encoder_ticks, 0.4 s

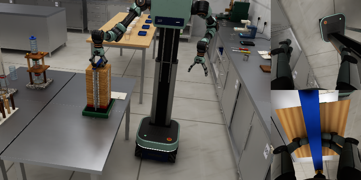R joints 26 32 80 30 -107 -95, 522 -455 365, 0 0 -100, 1 100 0, 25, tips 0 -24 130, 12 19 131, -12 18 131. L joints -59 24 138 12 -77 92, 124 281 251, 0 0 -100, -27 -96 0, 126, tips 0 75 145, 12 -74 147, -12 -74 147. Torso joints 934. Base. Camera 2212 133 1085, -88 -16 -45, -20 98 4
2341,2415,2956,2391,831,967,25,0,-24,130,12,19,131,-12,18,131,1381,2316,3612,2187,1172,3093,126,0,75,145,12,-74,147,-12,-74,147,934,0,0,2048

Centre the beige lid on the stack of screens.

2358,2410,2947,2381,821,952,44,0,-35,131,12,32,131,-12,32,131,1381,2317,3612,2188,1172,3093,126,0,75,145,12,-74,147,-12,-74,147,934,0,0,2048
